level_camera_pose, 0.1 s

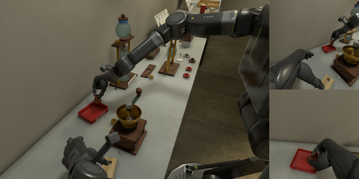R -174 535 693, -28 91 -31, -73 1 69, 9, tips 15 29 124, 16 61 125, 7 45 62, -10 43 56, -22 42 51. L -124 488 338, 20 83 53, 80 17 -57, 96, tips 15 12 123, 21 -106 124, 4 -106 125, -13 -107 122, -28 -104 102. Base. Camera 650, 1 58 81, 100 -2 0
R456634423472591469427501569009t500500500i500500500m500500500r500500500l500500500 L469622335520583553580517443096t500500500i500500500m500500500r500500500l500500500 B500500500

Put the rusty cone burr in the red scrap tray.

R454633424470591470429500571000t502516495i503484494r500499500l501499500
